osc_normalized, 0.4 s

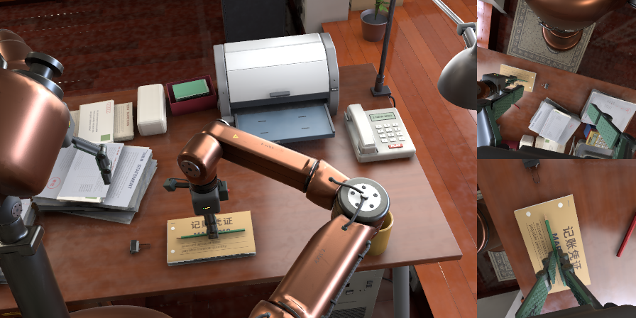R 580 -189 781, 0 0 -100, 100 1 0, 6. L 495 58 1100, 0 0 -100, 0 100 0, 138. Camera -160 -258 1810, 69 -1 -73, -9 -99 -7

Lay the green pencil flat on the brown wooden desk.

[-0.052, -0.392, 0.149, 0.000, 0.000, 0.000, 1.00, 0.000, 0.000, 0.000, 0.000, 0.000, 0.000, -1.00]
